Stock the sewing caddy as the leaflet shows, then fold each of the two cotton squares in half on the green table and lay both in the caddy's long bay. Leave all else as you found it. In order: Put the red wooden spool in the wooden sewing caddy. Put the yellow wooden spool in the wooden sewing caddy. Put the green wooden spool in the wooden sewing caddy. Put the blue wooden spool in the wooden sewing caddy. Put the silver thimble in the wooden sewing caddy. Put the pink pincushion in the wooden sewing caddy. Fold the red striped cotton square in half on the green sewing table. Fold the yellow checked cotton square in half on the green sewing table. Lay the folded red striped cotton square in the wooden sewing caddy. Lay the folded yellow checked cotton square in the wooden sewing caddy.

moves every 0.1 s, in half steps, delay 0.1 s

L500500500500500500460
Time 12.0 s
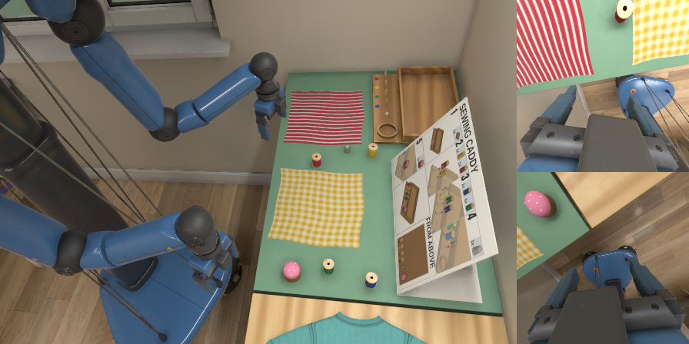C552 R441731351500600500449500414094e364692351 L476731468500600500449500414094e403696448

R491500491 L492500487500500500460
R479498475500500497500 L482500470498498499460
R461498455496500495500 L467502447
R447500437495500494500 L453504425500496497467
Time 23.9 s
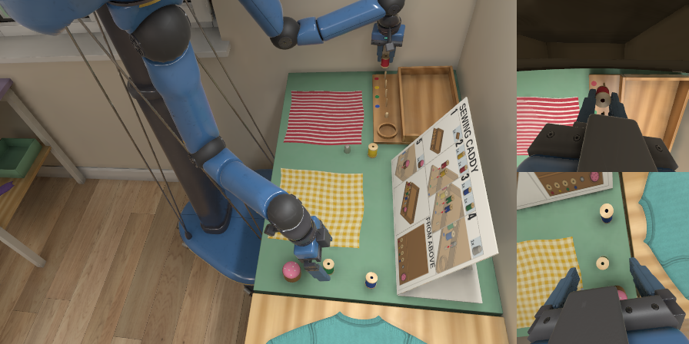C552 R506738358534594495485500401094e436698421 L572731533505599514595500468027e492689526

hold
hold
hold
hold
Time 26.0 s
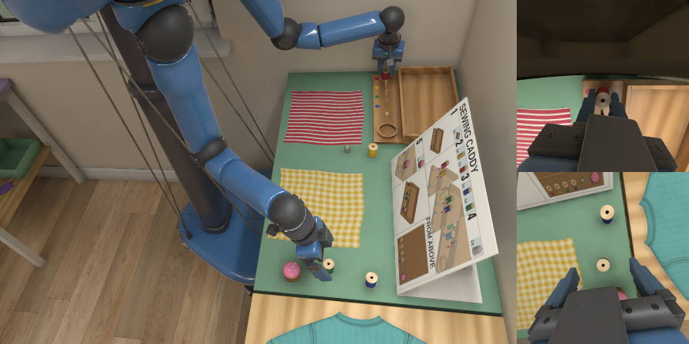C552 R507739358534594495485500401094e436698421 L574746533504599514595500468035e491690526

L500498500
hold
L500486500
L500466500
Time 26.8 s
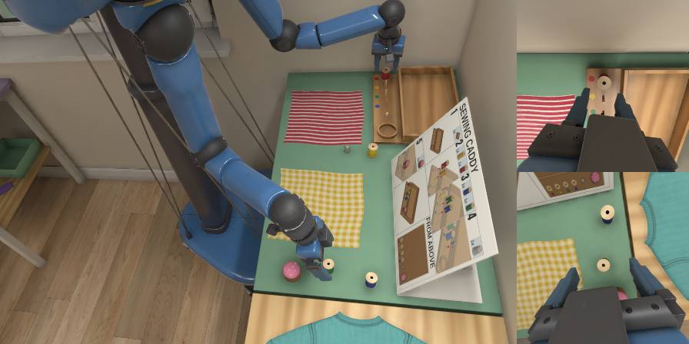C552 R507739359534594495485500401094e436698421 L571737525505599514594500466048e490690525

L468492396500508500500
L468496393499508502500
L470496395499508502500
L470496395500508500500
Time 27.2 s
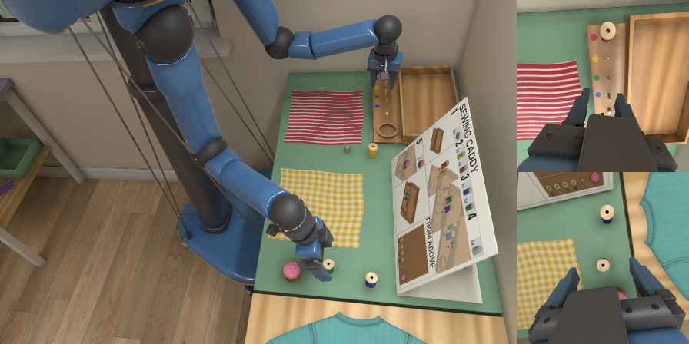C552 R507739358534594495485500401094e436698421 L564735502506599514592500461048e486691518

L468498396500506500500
L467502395499506502500
L470502395497508500500
L470502395498508499500
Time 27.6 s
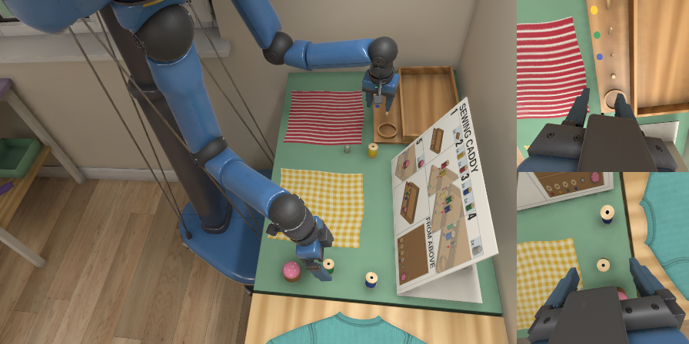C552 R507739359534594495485500401094e436698421 L557735479506599514590500456048e485691510

L468504396500508500500
L471504400500508500500
L476508417
L484518447497504500500
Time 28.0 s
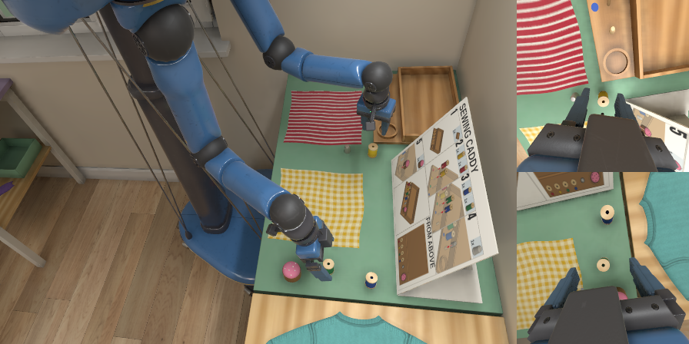C552 R507739359534594495485500401094e436698421 L552735459507599514587500451048e486688501

L491520474
L499510492
hold
hold
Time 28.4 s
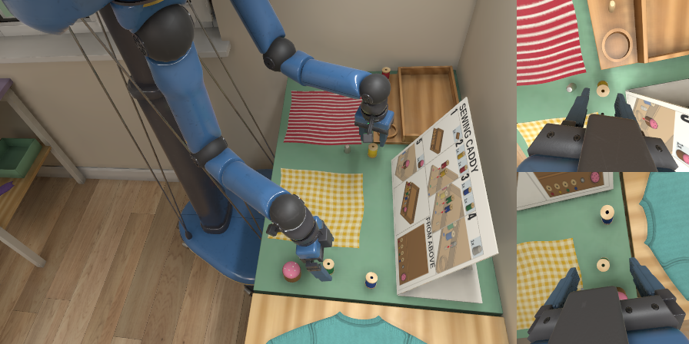C552 R507739359534594495485500401094e436698421 L549739451507599513587500450048e486687497

hold
hold
hold
hold
L500500503
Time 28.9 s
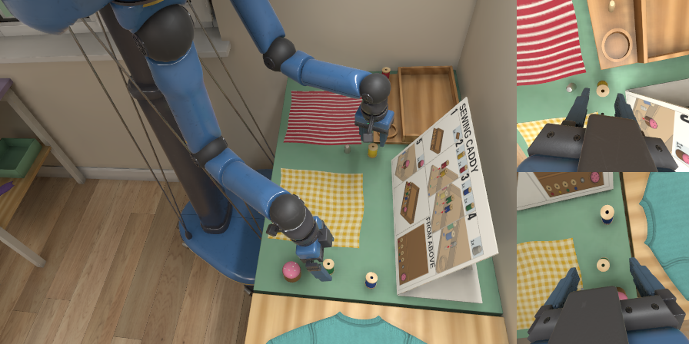C552 R507739358534594495485500401094e436698421 L549739451507599513587500450048e486687497

hold
hold
hold
L498512499
L500528497
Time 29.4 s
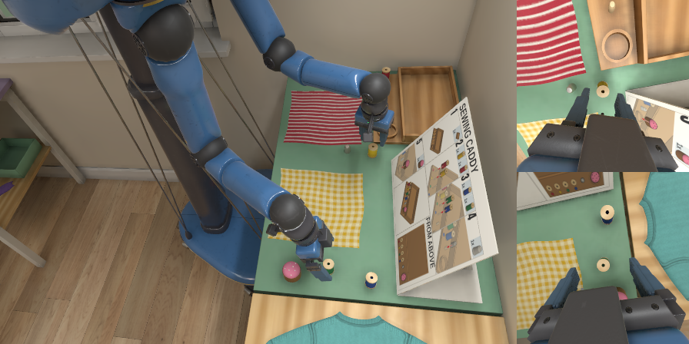C552 R507739358534594495485500401094e436698421 L550739452507599512587500450048e486687498

L498536499503500500500
L498536499
L500532500500500500500
L500524500
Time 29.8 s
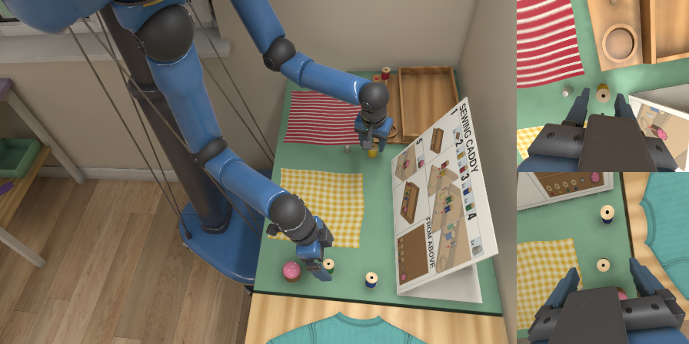C552 R507739359534594495485500401094e436698421 L549746451508599514587500450048e486687497

L500514500
hold
hold
hold
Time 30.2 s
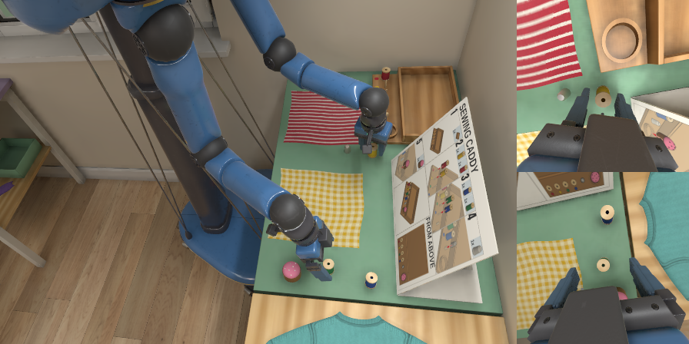C552 R507739359534594495485500401094e436698421 L549750451507599514587500450048e486687497

L499500502500500500473
hold
hold
hold
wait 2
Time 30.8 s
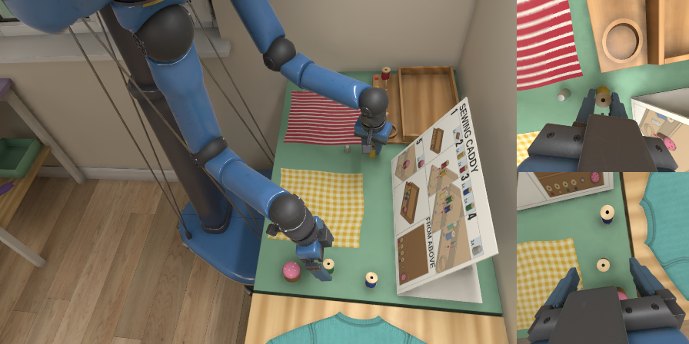C552 R507739359534594495485500401094e436698421 L549750451508599513587500450027e486687497

L500488500
L500468500500500500492
L503448510
L509430526
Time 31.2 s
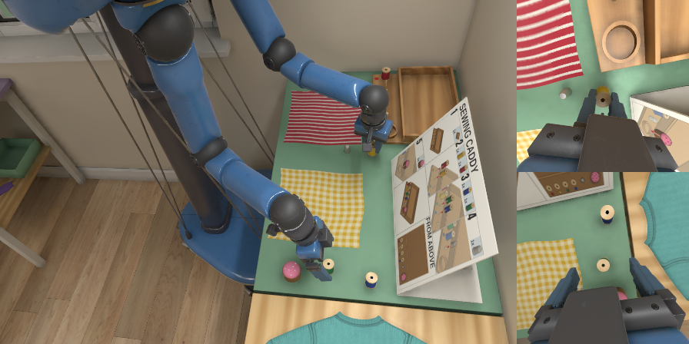C552 R507739358534594495485500401094e436698421 L549746451508599513587500450026e486687497

L515432548
L522450572
L526472590
L529486597
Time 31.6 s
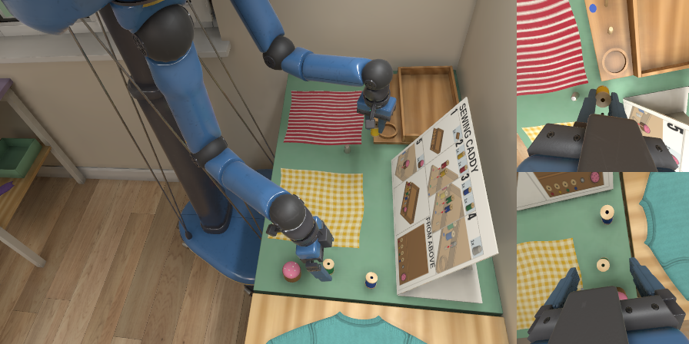C552 R507739358534594495485500401094e436698421 L552734459508599513587500450026e486688502

L531494598
L531496598
L529498597
L530500595
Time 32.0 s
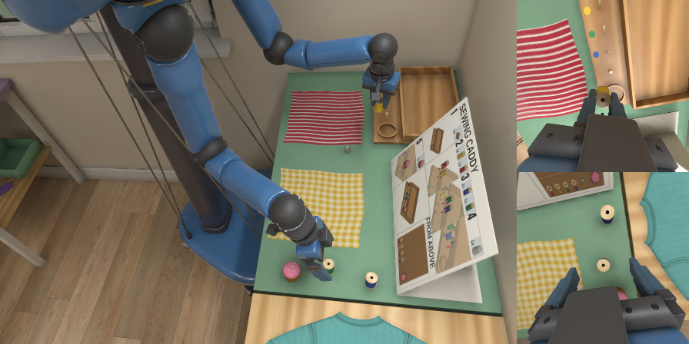C552 R507739359534594495485500401094e436698421 L559731483507599513587500450026e485691511

L532502597
L531504598
L528504594
L526504590
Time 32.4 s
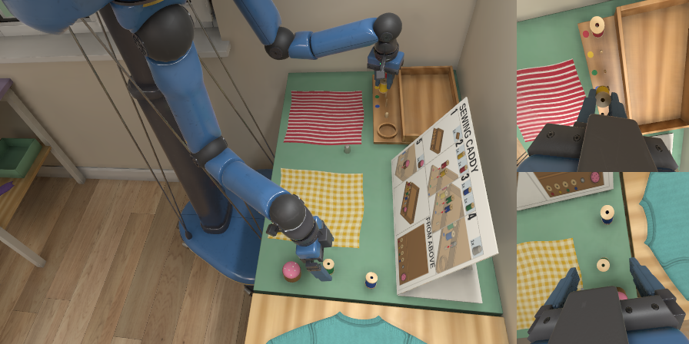C552 R507739358534594495485500401094e436698421 L565731502507599513587500450026e487691518

L522508572
L515518545
L506518522
L503508507
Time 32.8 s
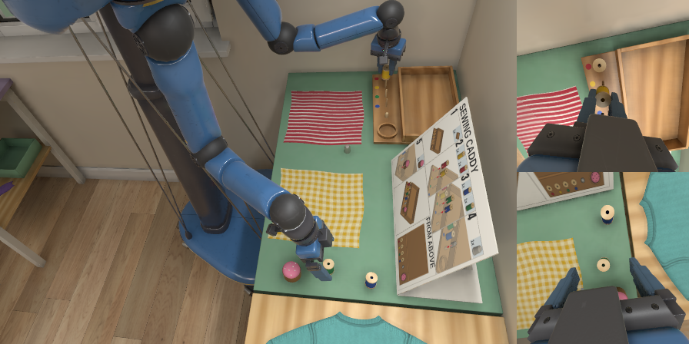C552 R507739359534594495485500401094e436698421 L571734520507599513587500450026e489691522

hold
hold
hold
L502514501
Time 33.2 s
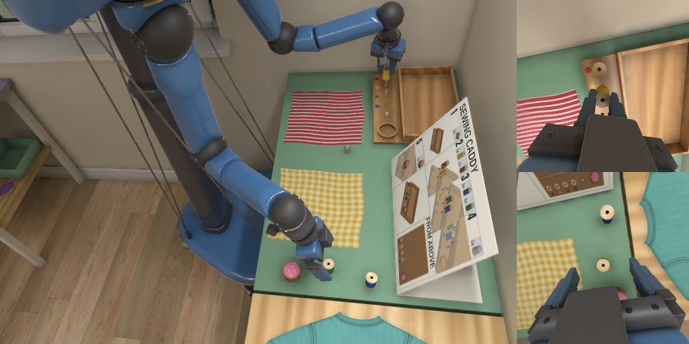C552 R507739358534594495485500401094e436698421 L571735521508599513587500450026e489691523

L503528500
L503534500
L500534500
L500532500
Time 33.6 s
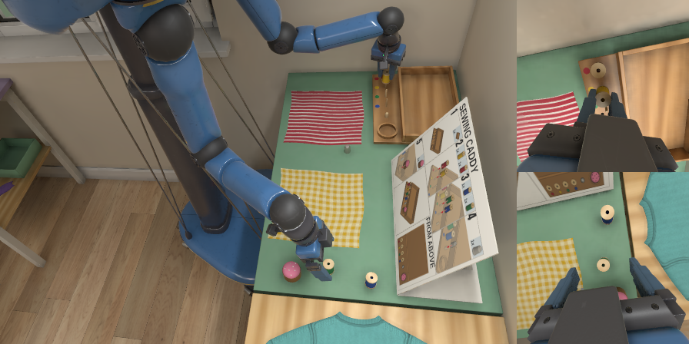C552 R507739359534594495485500401094e436698421 L572740521507599513587500450026e489691523

L500528500
L500516500
hold
hold
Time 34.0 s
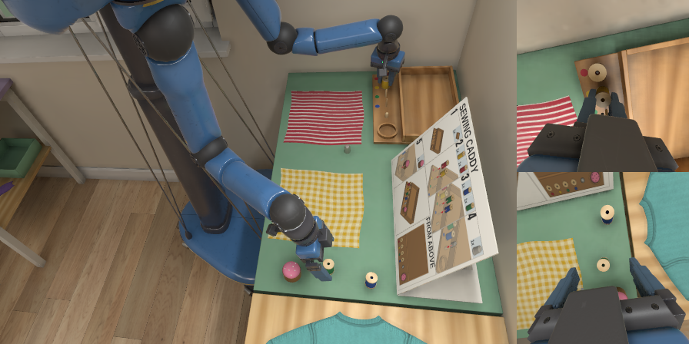C552 R507739359534594495485500401094e436698421 L572746521507599513587500450026e488691523

R500500500500500500460 L497500500500500500519
R500500500500500500460
R500498500500500500460 L500500500
hold
R500500500500500500469
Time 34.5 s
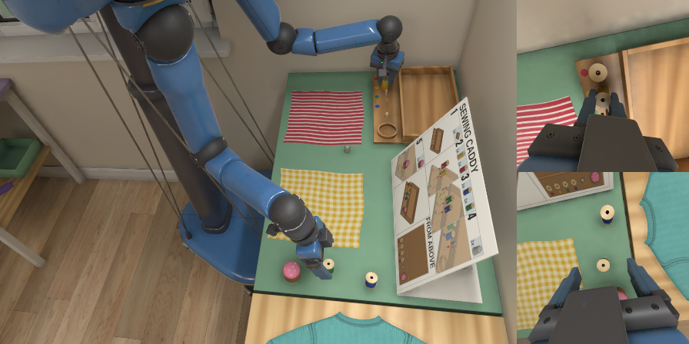C552 R507739359534594495485500401079e436698421 L572746521507599513587500450026e488691523

hold
hold
hold
R500496500 L500496500
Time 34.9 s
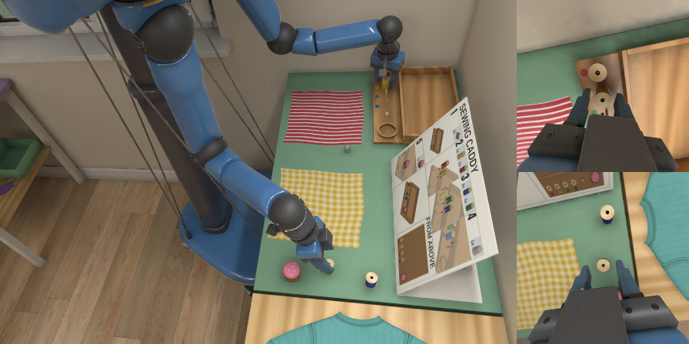C552 R507739359534594495485500401048e436698421 L572746521507599513587500450045e488691523

R499488502 L500480500
R499480502 L496462502500498500500
R499496502 L475452507497494500500
R500514500498500499500 L451454514494490498500
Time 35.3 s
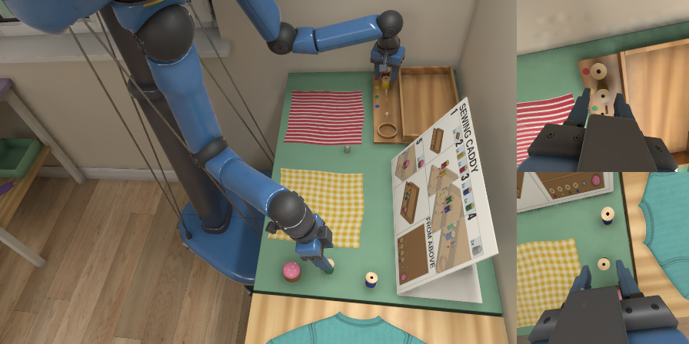C552 R507737359534594495485500401048e436698421 L571742521508599513587500451045e488691523

R500514500 L429468520492486497500
R499504502 L413482526491482499500
L405492526491480499500
L405494526491480499500
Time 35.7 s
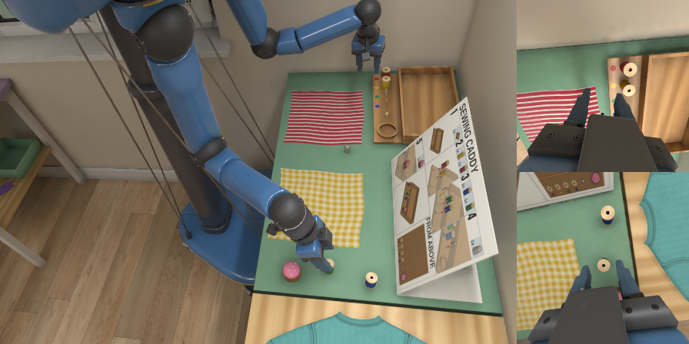C552 R507739359534594495485500401048e436698422 L554734526508599508592495462045e475695526

L405496526488480499500
L407498527488480499500
L413500526491480499500
L419502523493482500500
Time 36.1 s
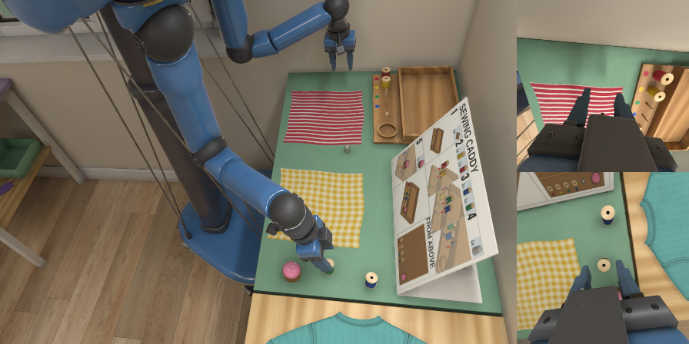C552 R507739359534594495485500401048e436698422 L536733531509600502596492475045e454698527

L442512515496488499500
L470520508497494500500
L488516503
L499506502500498500500
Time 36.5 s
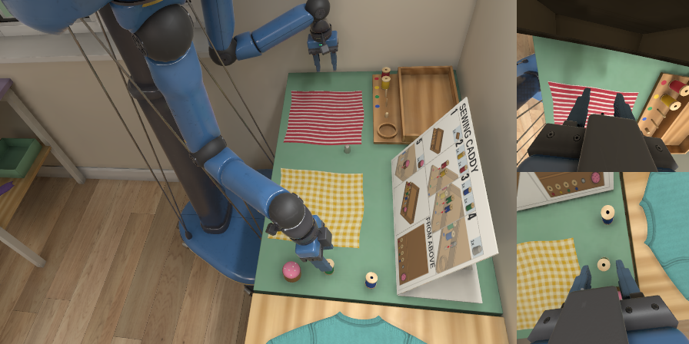C552 R507739359534594495485500401048e436698422 L523736535510600498598490485045e441697525

L500500500
hold
hold
hold
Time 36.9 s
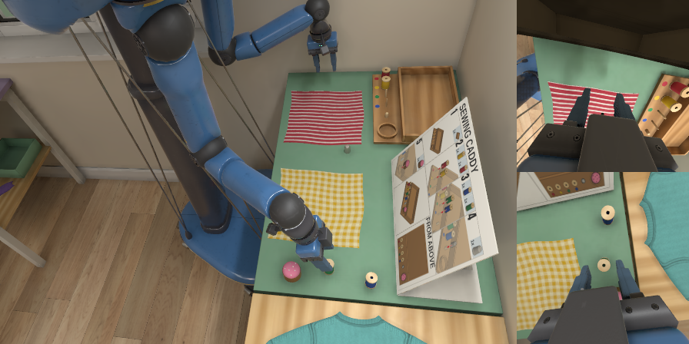C552 R507739359534594495485500401048e436698422 L523736535510599498598490486045e440697525

R500514500
R500528500502502501500
R500534500
R500536500
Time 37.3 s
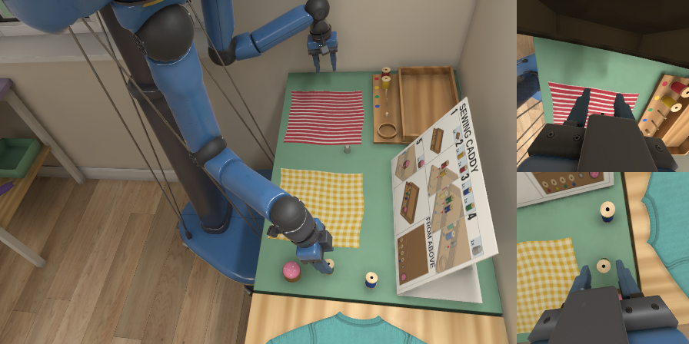C552 R507743359534594495484500401048e436698422 L523736535510599498598490485045e440697525

R500534500
R500526500
R499514502
hold
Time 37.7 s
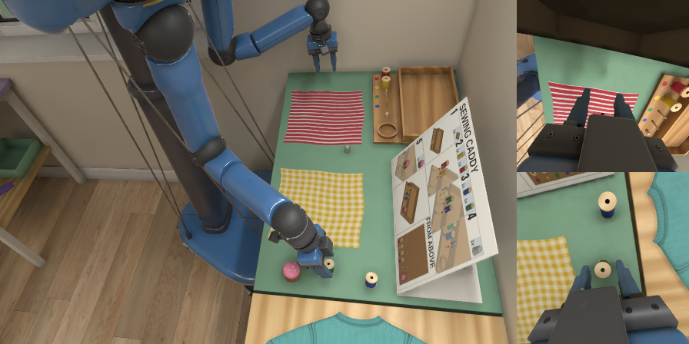C552 R507749359534594495484500401048e435698422 L523736535510599498598490485045e440697525

hold
hold
R500498500500500500473
hold
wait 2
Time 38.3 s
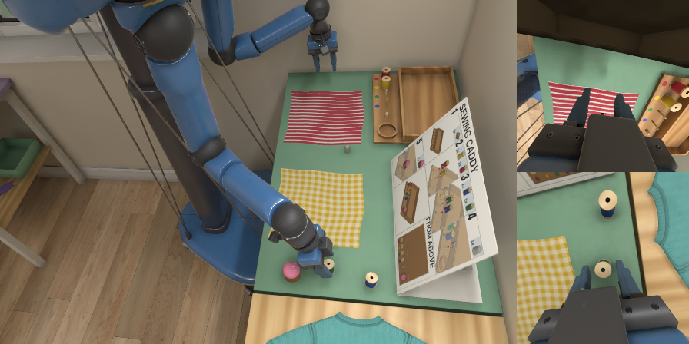C552 R507749359534594495484500401045e435698423 L523736535510599498598490485045e440697525

hold
hold
R500488500
R500468500
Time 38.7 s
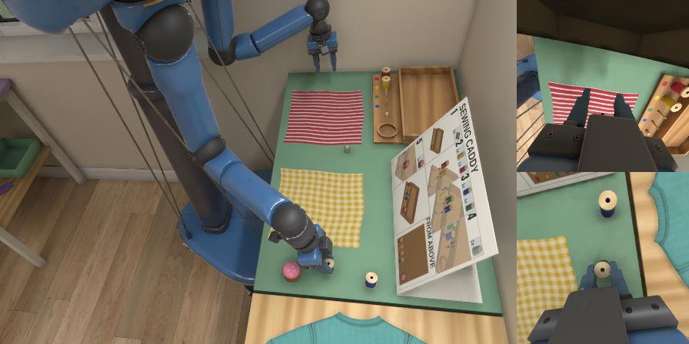C552 R507749359534594495484500401027e435698423 L523736535510599498598490485045e440697525

R506446512500498500490
R513426529500496500500
R523430554500492500500
R533454580500488500500
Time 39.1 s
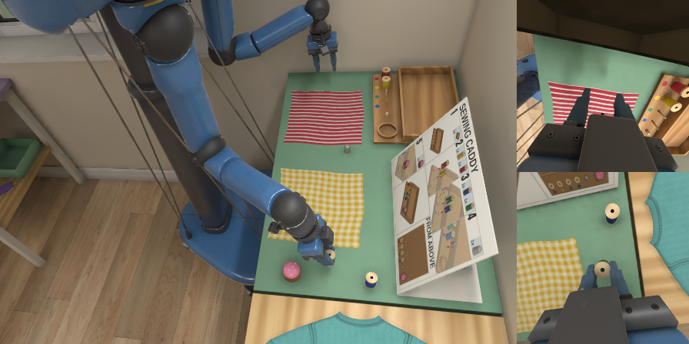C552 R508738362534594495486500401027e435698423 L523736535510599498598490485045e440697525

R540476595500484500500
R542488599503484500500
R542494599503484500500
R542494599501484498500
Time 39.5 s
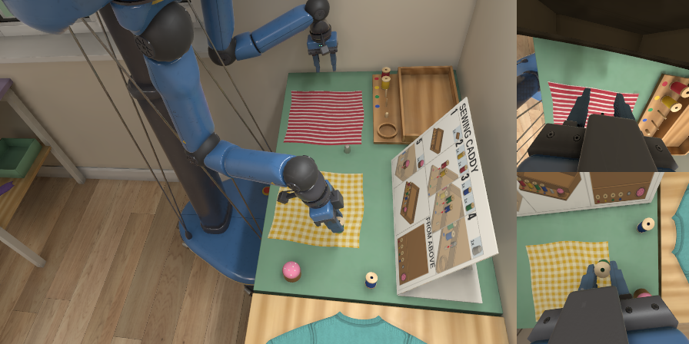C552 R516731381534594498496500400027e432698424 L523736535510599498598490485045e440697525

R544494600501484498500
R543496602501484498500
R543496602503484500500
R544496600502484501500
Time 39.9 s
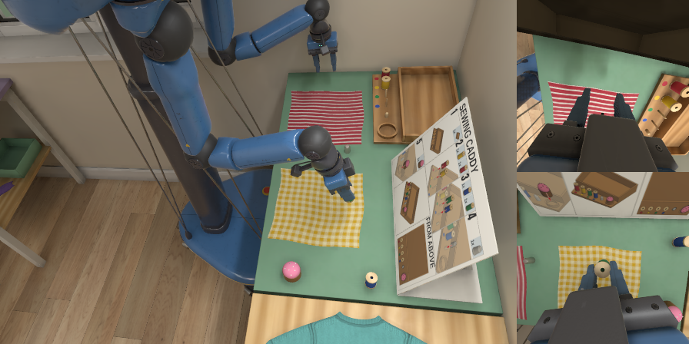C552 R526730403534594502508500400027e432698422 L523736535510599498598490485045e440697525

R544498600500484500500
R543500602501484498500
R543500602503484500500
R544498600502484501500
